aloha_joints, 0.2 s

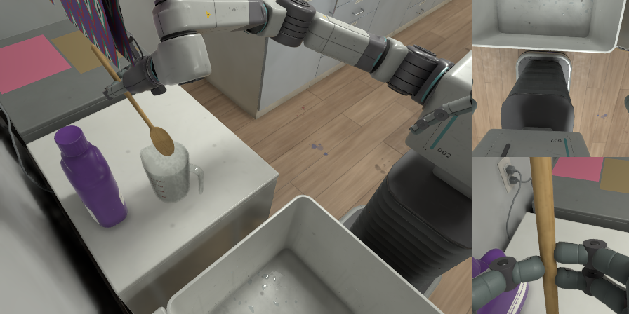R joints 125 55 -94 66 -139 95 -21, 699 -630 342, 27 -78 -56, -95 -32 0, 5, tips 0 -13 128, 12 10 129, -12 10 130. L joints 155 12 -106 76 -38 101 -29, 413 -40 436, 0 0 -100, 0 -100 0, 126, tips 0 75 145, 12 -74 147, -12 -74 147. Torso joints 200. Camera 887 -43 805, -43 -45 -78, -76 65 4
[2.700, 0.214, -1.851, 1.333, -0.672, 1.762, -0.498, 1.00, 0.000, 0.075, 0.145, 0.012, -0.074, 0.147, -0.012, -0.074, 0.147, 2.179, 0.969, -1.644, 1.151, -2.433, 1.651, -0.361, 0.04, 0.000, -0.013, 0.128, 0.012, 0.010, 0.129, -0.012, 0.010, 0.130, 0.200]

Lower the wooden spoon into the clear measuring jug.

[2.700, 0.215, -1.850, 1.334, -0.672, 1.761, -0.497, 1.00, 0.000, 0.075, 0.145, 0.012, -0.074, 0.147, -0.012, -0.074, 0.147, 2.167, 0.974, -1.647, 1.163, -2.436, 1.646, -0.347, 0.00, 0.000, 0.004, 0.117, 0.012, -0.004, 0.121, -0.012, -0.006, 0.120, 0.200]
